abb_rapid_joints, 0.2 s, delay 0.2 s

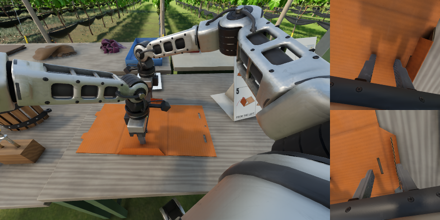R joints 105 35 -121 76 -69 73 -21, 526 -228 42, -4 3 -100, 82 -57 -5, 48. L joints 105 -13 -117 79 -67 64 -41, 374 -122 15, 0 -1 -100, -82 57 0, 38. Torso joints 301. Base. Head -33 44. Camera 107 -44 399, 61 -39 -69, -54 -84 0
T_ROB_R: MoveAbsJ [105.2,34.6,-121.3,75.8,-68.6,72.9,-21.3], vmax, fine, tool0;
T_ROB_R: g_MoveTo 47.7;
T_ROB_L: MoveAbsJ [105.3,-13.1,-117.2,79.3,-67.2,63.8,-41.2], vmax, fine, tool0;
T_ROB_L: g_MoveTo 38.1;
Set_torso [301.5];
Set_base [0.0,0.0,0.0];
Set_head [-33.0,43.7];

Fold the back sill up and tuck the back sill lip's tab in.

T_ROB_R: MoveAbsJ [104.6,34.9,-121.5,77.8,-68.7,72.0,-19.8], vmax, fine, tool0;
T_ROB_L: MoveAbsJ [103.8,-13.8,-118.8,78.7,-68.1,63.0,-41.1], vmax, fine, tool0;
T_ROB_L: g_MoveTo 41.0;
Set_torso [300.3];
Set_base [0.2,-0.1,0.0];
Set_head [-32.9,43.6];
